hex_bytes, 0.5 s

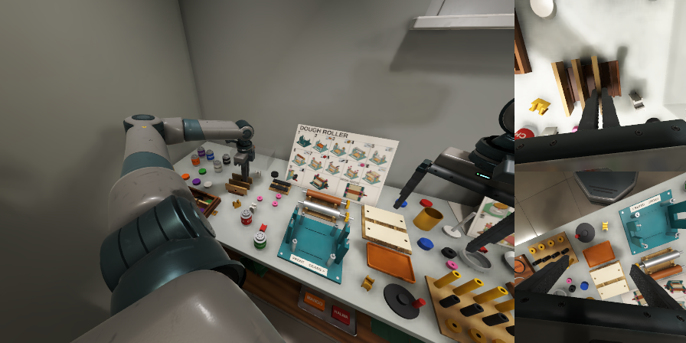R 407 341 239, 0 100 0, -58 0 81, 128. L -58 565 654, -1 100 0, 35 0 94, 7. Base. Head 55 38. Camera 607, 0 62 78, 100 0 0

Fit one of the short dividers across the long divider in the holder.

80080080080080080000097D6DE4FE7D27DA46FFF5800800800800800
